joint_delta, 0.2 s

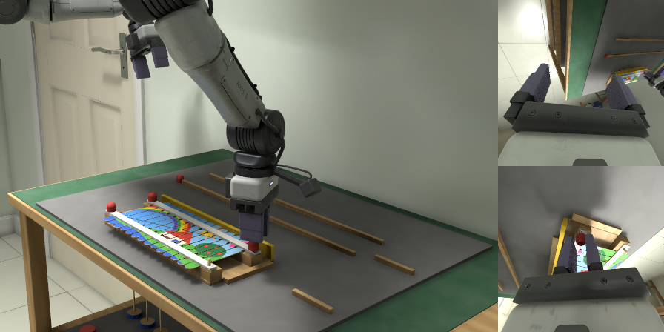R joints -21 54 -36 95 33 -47 79, 170 -414 71, 0 0 -100, -70 -72 0, 18. L joints -33 24 14 122 50 -85 15, 223 330 235, 10 -38 -92, 22 -89 40, 94. Torso joints 657. Base. Camera -268 -1322 492, 41 87 -29, 91 -42 1

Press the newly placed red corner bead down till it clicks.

R500500500500500500500482 B500500500
